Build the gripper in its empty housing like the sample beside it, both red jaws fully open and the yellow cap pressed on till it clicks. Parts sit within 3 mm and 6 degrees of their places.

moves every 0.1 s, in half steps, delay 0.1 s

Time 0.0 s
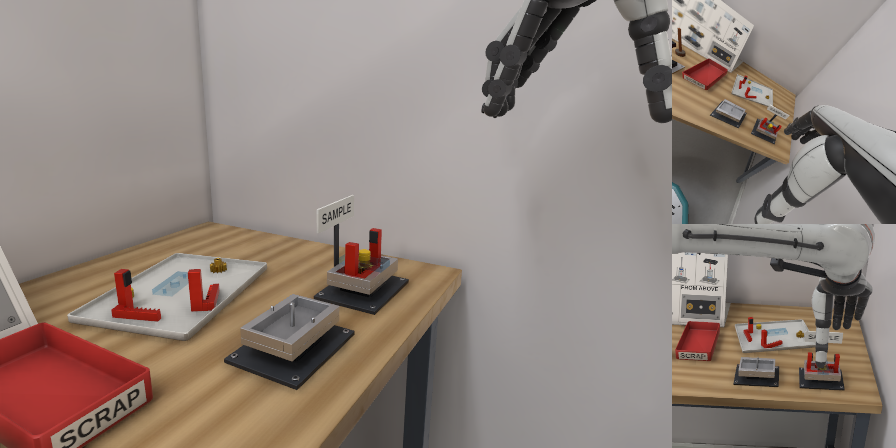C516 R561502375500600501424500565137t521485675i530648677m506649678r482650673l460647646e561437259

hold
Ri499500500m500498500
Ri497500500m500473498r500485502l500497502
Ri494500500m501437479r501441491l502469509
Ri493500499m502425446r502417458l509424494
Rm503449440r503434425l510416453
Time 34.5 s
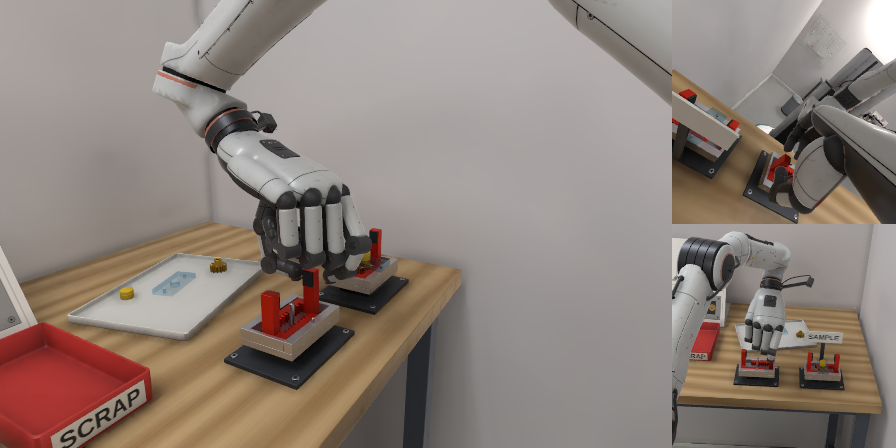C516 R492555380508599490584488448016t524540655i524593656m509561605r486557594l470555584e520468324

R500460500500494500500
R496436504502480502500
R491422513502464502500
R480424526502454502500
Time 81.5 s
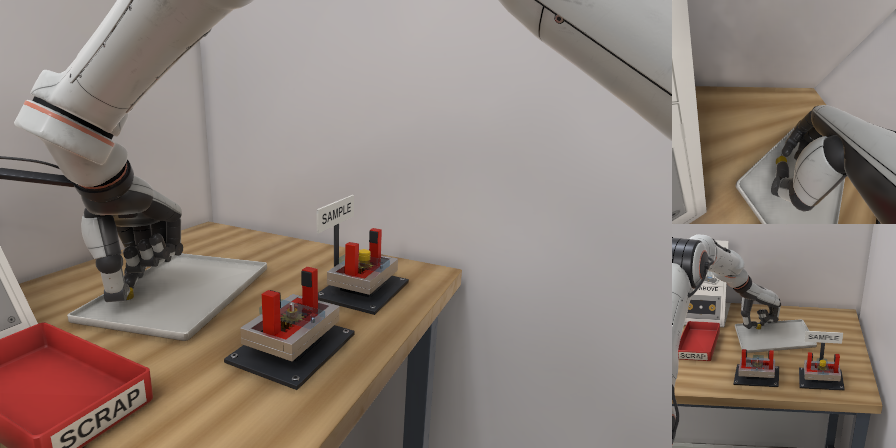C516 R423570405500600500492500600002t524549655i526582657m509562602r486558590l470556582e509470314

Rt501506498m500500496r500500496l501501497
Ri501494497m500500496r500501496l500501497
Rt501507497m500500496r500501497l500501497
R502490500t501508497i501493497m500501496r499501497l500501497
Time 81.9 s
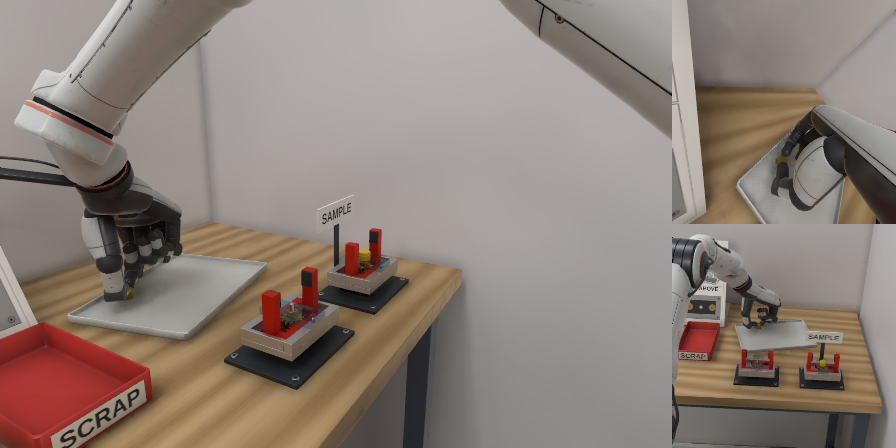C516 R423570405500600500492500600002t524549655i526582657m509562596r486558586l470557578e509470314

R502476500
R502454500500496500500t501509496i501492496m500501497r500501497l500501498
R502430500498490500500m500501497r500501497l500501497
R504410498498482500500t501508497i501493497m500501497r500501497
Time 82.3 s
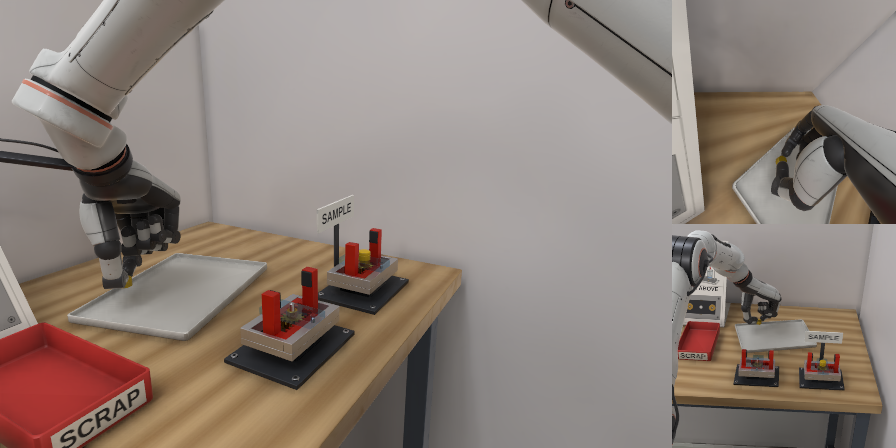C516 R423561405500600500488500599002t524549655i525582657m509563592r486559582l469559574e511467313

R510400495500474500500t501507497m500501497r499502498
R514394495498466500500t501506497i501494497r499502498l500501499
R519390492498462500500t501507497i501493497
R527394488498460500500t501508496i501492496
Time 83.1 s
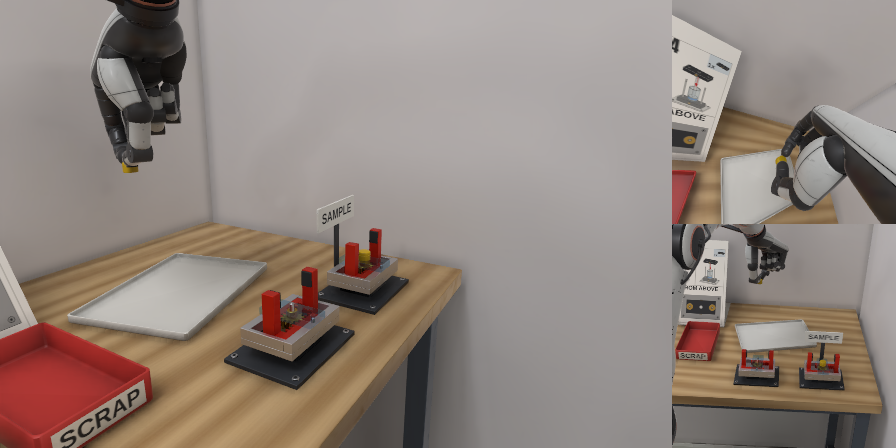C516 R437520398501600500437501577003t524549655i526582657m509564589r485561580l468560572e534447303

R592486454496454500500
R596512452496454500500
R594530452494454499500
R592542454494456499500
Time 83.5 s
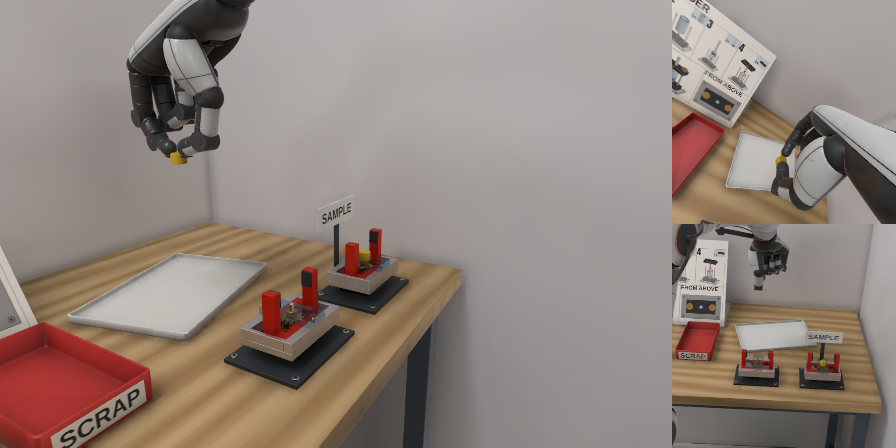C516 R457521388502600500414501550003t524549655i526582657m509564589r485561580l468560572e548440294

R588550454496458498500
R586558454496458498500
R581562457494460499500
R573572462494464499500
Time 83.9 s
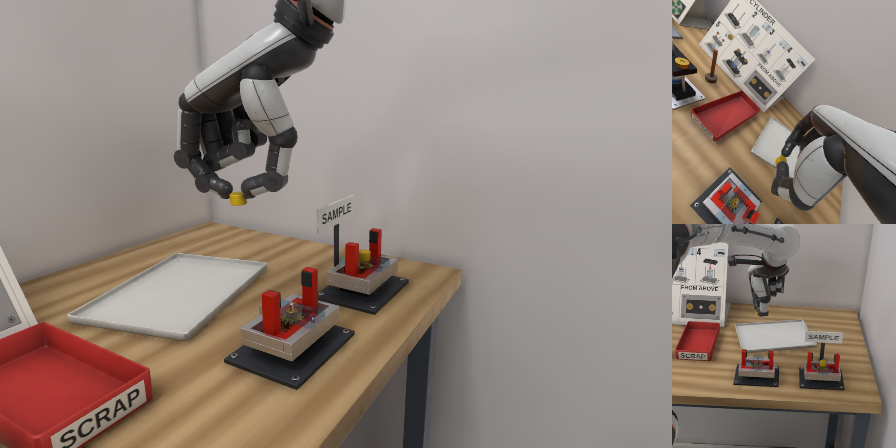C516 R475533378502600501402502521003t524549655i526582657m509564589r485561580l468560572e555438290

R565580466496468498500
R548578474496476496500
R529568483496486496500
R515556491498492498500
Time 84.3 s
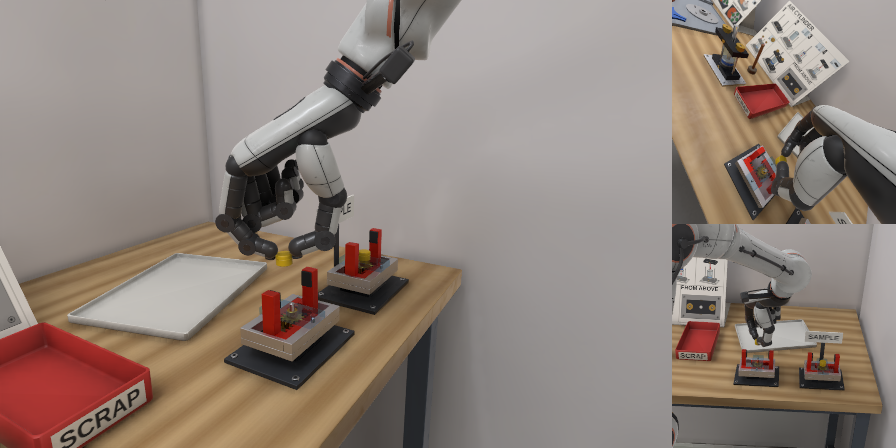C516 R485549373503600500400503502003t524549655i526582657m509564589r485561580l468560572e555439293

R506540495498496498500
R502522498t502509496i502491496
R502510498t501506497i501494497
Rt501505498i500495498
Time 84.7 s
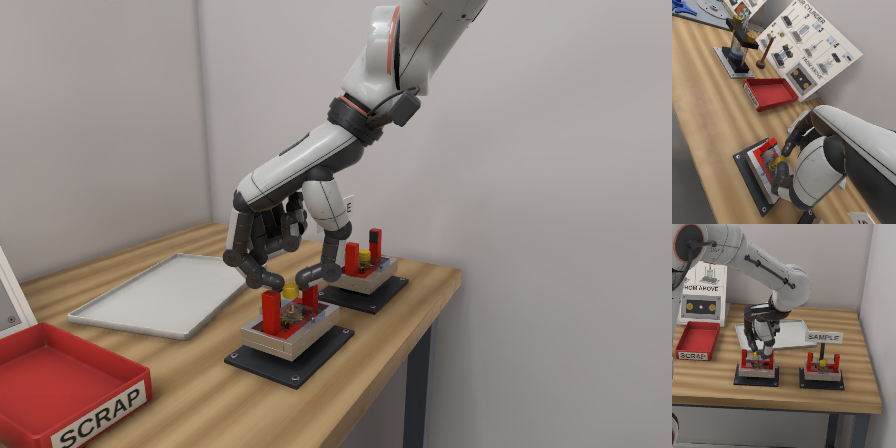C516 R486555373504600499400504500003t525549655i526582657m509564589r485561580l468560572e554440296

Rl501499500
Rm500500501
hold
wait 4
R500504500502500502500
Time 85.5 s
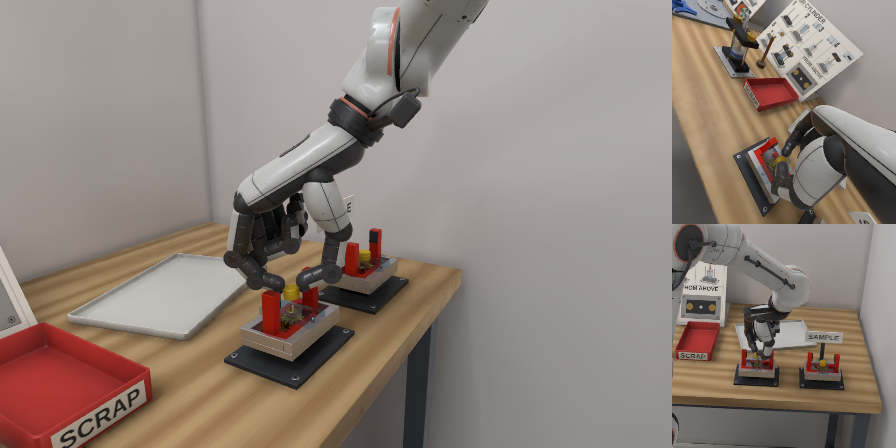C516 R486555373504600499400504501003t525549655i525582658m509564590r485561580l469559572e554440296

R500508500
R502508500500498502500
R502506500
R502506500
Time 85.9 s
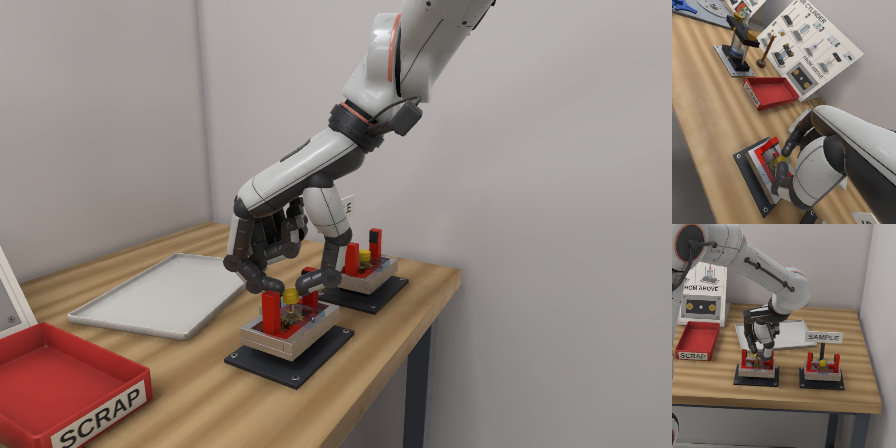C516 R486557373502600500400502500003t525549655i525582658m509564590r485561580l469559572e554440297

R500508498
R500508498
R500504500
hold
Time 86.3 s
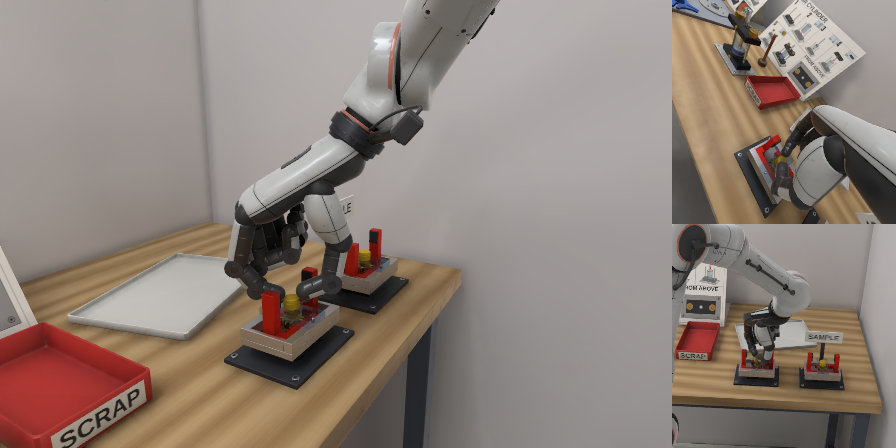C516 R486558373502600500400502500003t525549655i525582657m509564590r485561580l469559572e553441298

Rt501506497r500500501
R502500498t501507497i501494497
Rt501508496m500500499r500501500
Ri501493496r500501499
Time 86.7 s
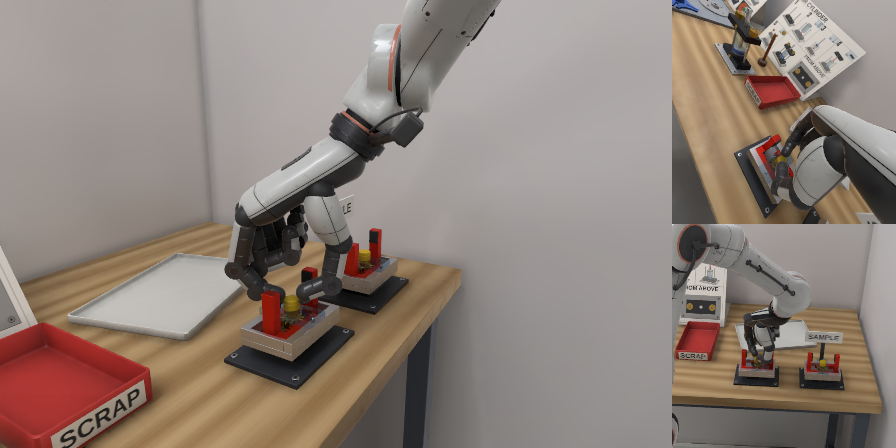C516 R486559373502600500400502500003t525549655i525582657m509564590r485561580l469559573e553441298

R502502498
R502504498t501507497i501494497
R502506498t501506498i501495498
R502508498t501507497
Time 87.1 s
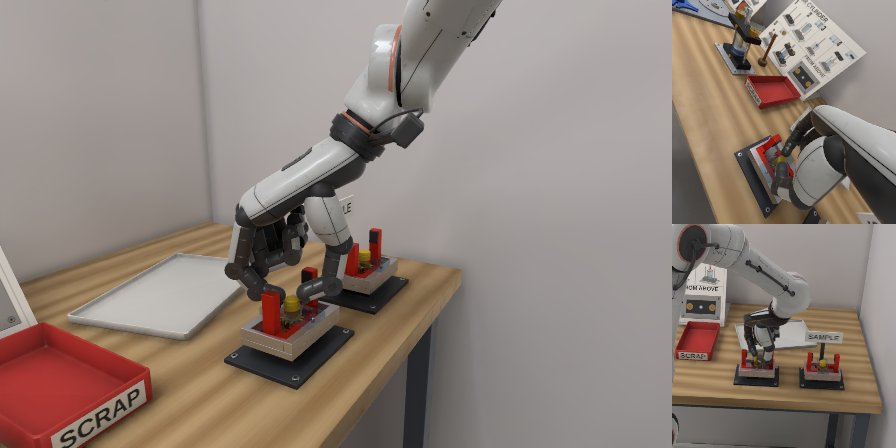C516 R486559373502600500400502500003t525549655i526582657m509564589r486561580l469559572e553441298

R502510498t501508497i501494497
R502512498t501509496i501493496
R502512498i502492496
R502514498t501510496i502491496
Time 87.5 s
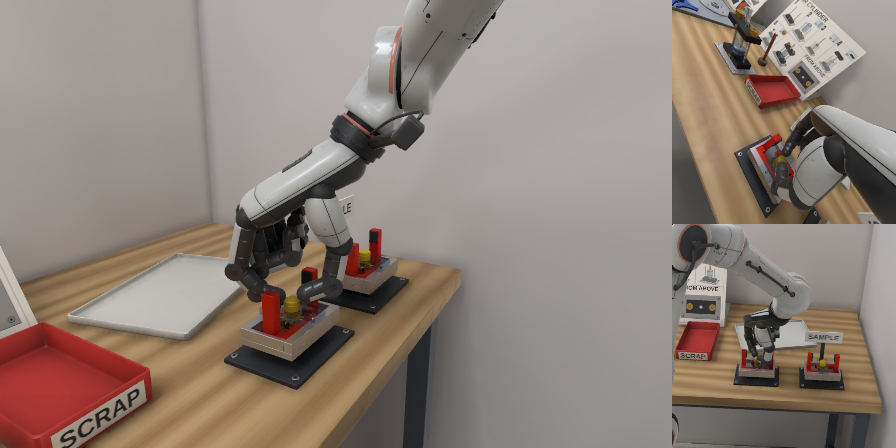C516 R486559373502600500400502500003t525549655i526582656m509564589r486561580l469559572e553441298

hold
R500500500500500500500i501491497
R502500498
hold
hold
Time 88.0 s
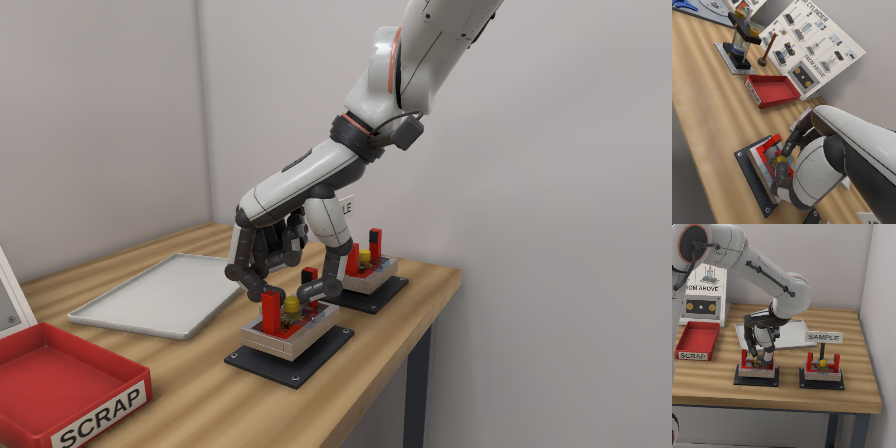C516 R486559373502600500400502500003t525548655i526581657m509564589r486561580l469559572e553441298

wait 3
R502500498
R502496498
R502494498t501511495
R502492498
R502492498
hold
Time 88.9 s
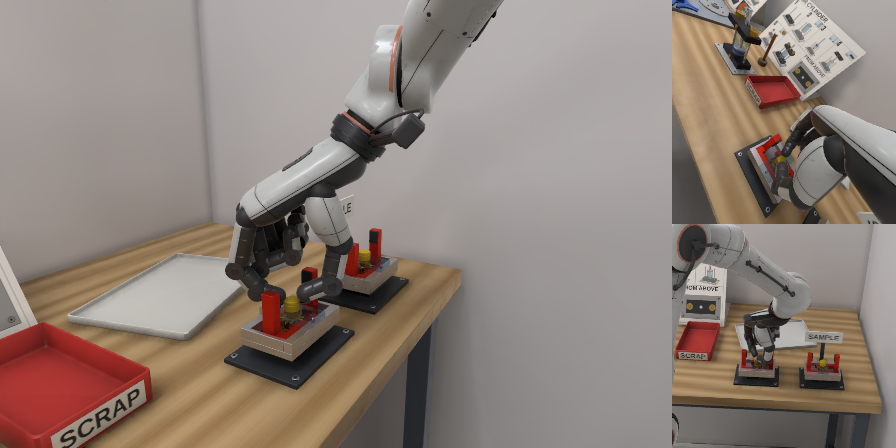C516 R486559373502600500400502500003t524549655i525582658m509564589r486561580l469559572e554441298

hold
R502498498
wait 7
Rt502509496i502492496
R500496498t501504498i501497498
R500492498t500499500i500501500
hold
Rt500498500i499503500
Rt500494500i499507500m500498506r500497504l501498504
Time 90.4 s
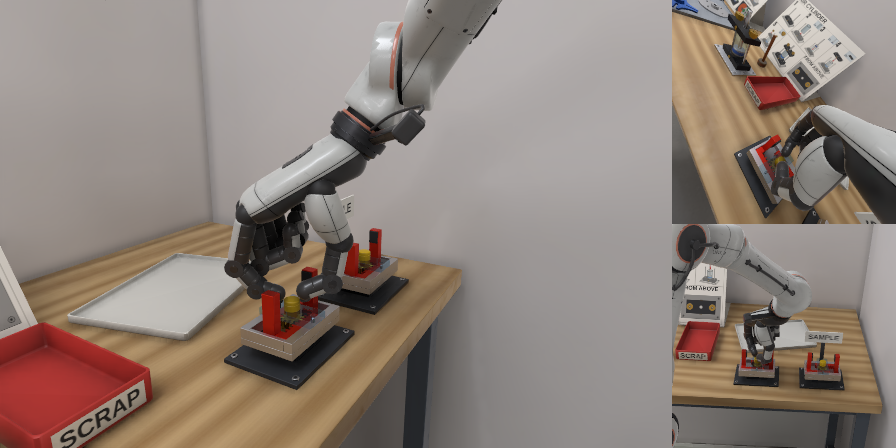C516 R486558373502600500400502500004t524549655i526583658m509564589r486561580l469559572e554440297

Rt500489499i499511499m500497510r501498504l500498504
Rt499487499i498513499m500498511r501498509l501497505
Rt499492500i499509499m500500509r500499507l501499507
Rr499500505
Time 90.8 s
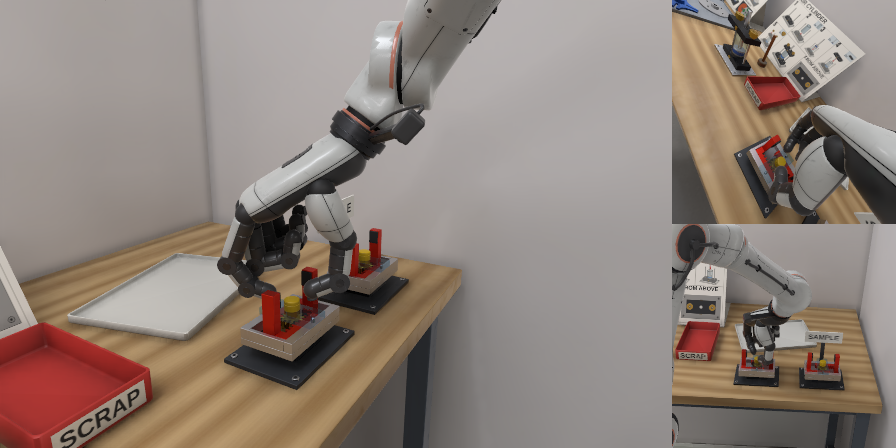C516 R486558373502600500400502500022t524536654i524596657m509561601r487558587l469556578e554441297

Rm500501503r499500503l501500505
Rr500500503
hold
Rm500500501r500499502l500500501
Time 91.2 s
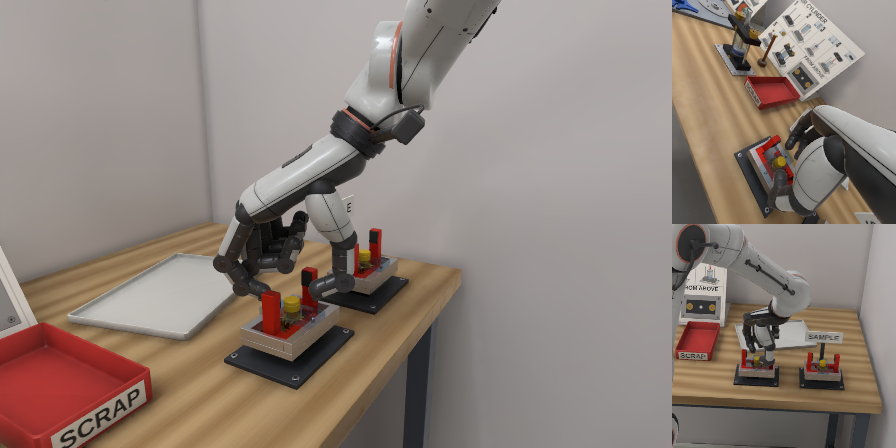C516 R486558373502600500400502500025t523535655i524599656m509562605r486558593l470555584e554441297

R502496500
R502494500
R502492500
R500484498
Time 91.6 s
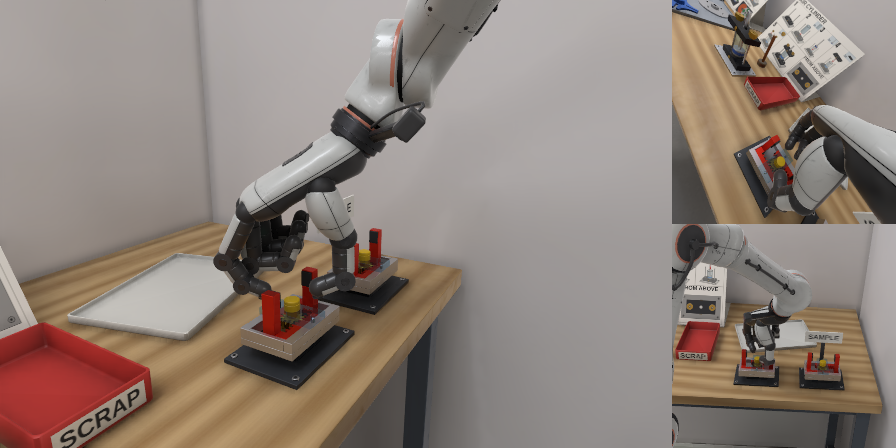C516 R486557373502600500400502500025t523535655i524599656m509562605r486557594l470555585e554440297

R500474498
R500456500
R502440500
R501430506
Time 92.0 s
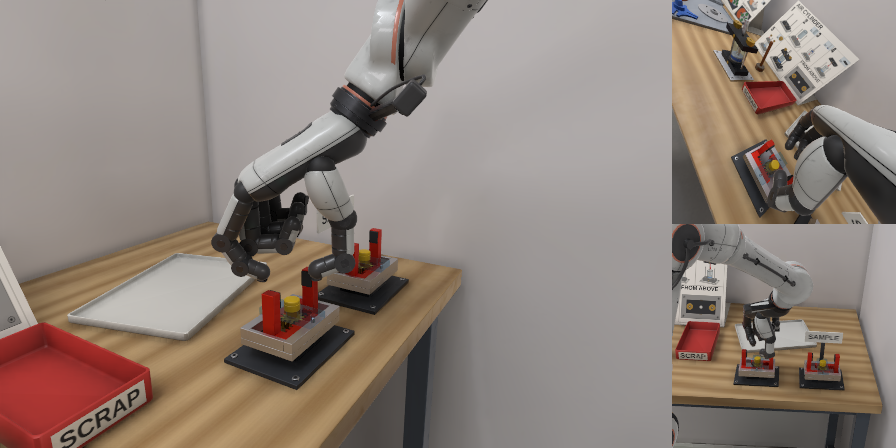C516 R486548373502600500400502500025t523535655i524599656m509562605r486557594l470555585e556439293

R501428516
R501436530
R501448540
R501468538
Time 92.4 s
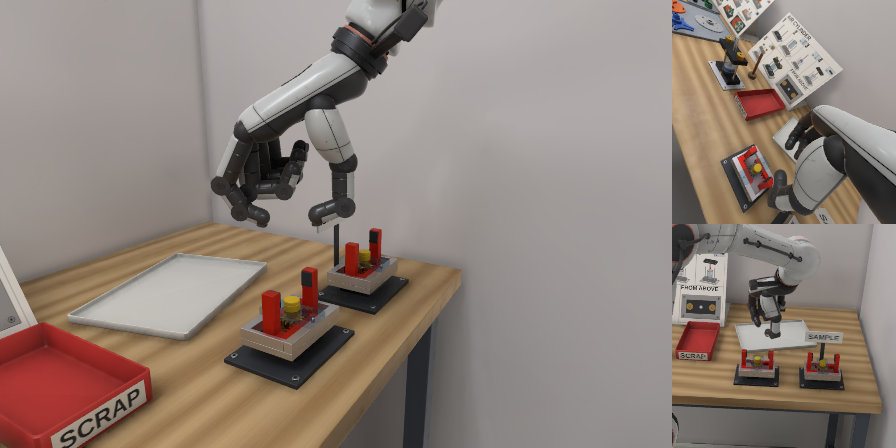C516 R486534379502600501400502500025t523535655i524599656m509562605r486557594l470555585e556439293

R500482528
R499490514
hold
hold
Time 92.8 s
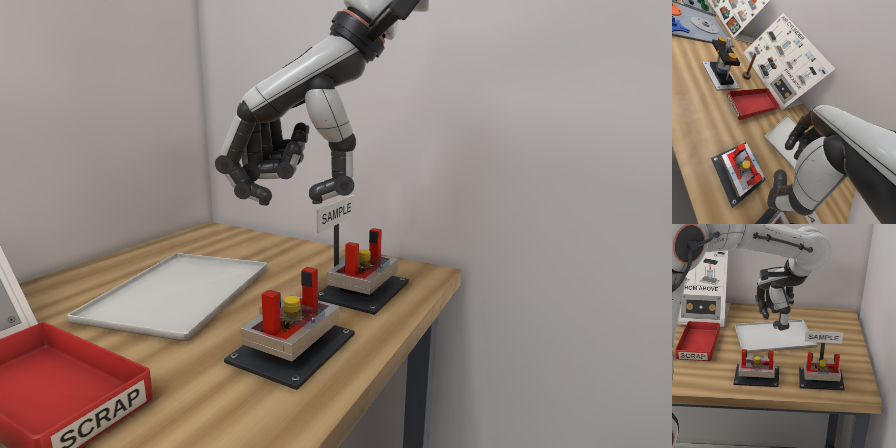C516 R486532383502600500400502500025t523535655i524599656m509562605r486557594l470555585e555440296

hold
hold
hold
hold
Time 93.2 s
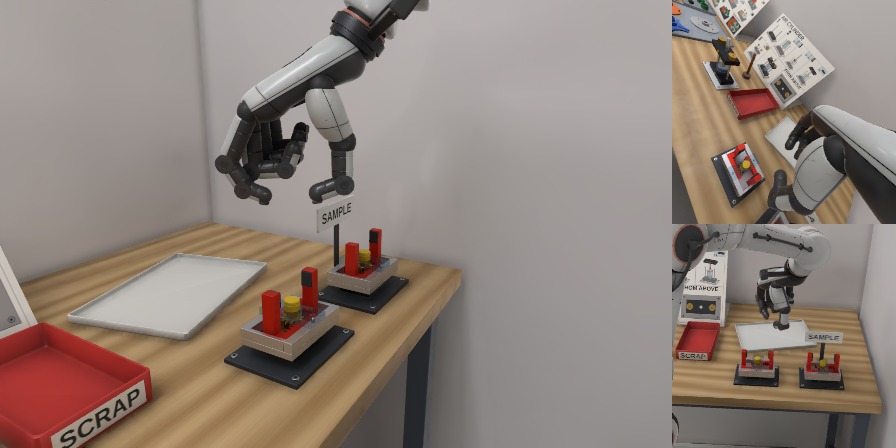C516 R486532383502600500400502500025t523535655i524599656m509562605r486557594l470555585e555440296

hold
hold
hold
hold
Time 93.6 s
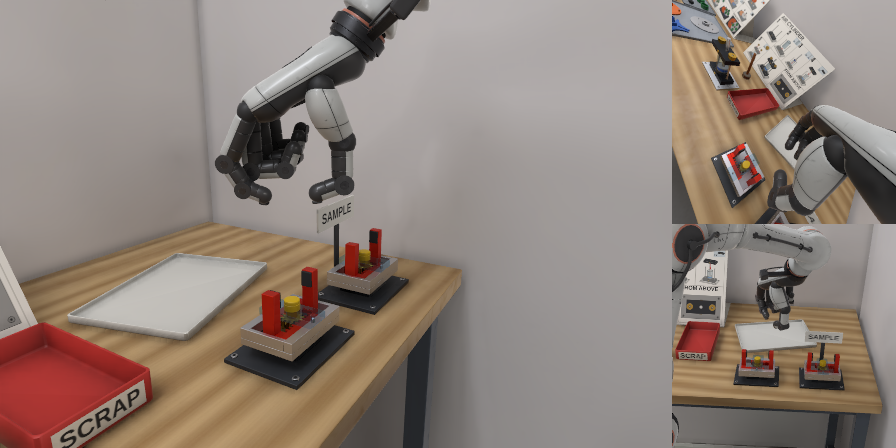C516 R486532383502600500400502500025t523535655i524599656m509562605r486557594l470555585e555440296

done
